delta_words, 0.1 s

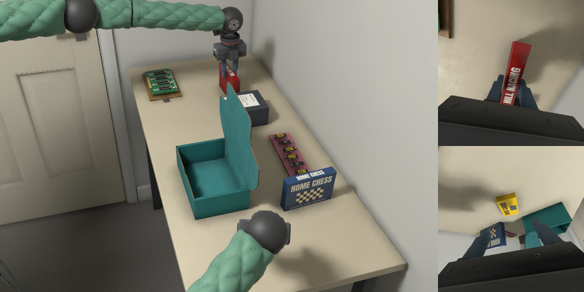R 108 846 728, 7 74 67, -100 0 10, 88. L 42 850 1485, 0 100 0, 94 0 33, 31. Base. Camera 944, 0 63 78, 100 0 0

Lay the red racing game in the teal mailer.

R right 0 L right 0 close 7 B500500500
